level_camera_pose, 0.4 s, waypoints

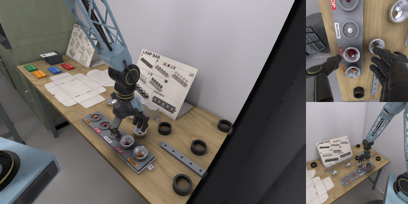R -82 542 545, 2 100 2, 74 -3 67, 87, tips 0 -57 176, 30 53 179, 0 54 178, -30 53 179. Camera 1487, 2 58 82, 100 -4 0
R480635386502600502574497567087t500500500i500500500m500500500r500500500

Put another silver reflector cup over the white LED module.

R485636395502600500597498524086
